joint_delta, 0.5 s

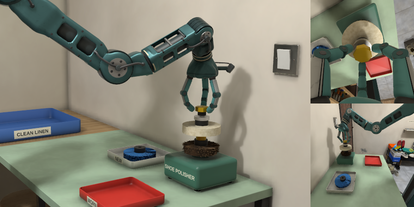R joints -9 47 73 32 -94 134, 620 145 237, 0 0 -100, -42 -91 0, 45, tips 0 -31 152, 27 16 152, -26 15 151. Torso joints 746. Base. Camera 305 -1165 479, 13 98 -17, 99 -13 1

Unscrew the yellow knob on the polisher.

R461454593282586828494t500503501i497499500m502499501 B500500500
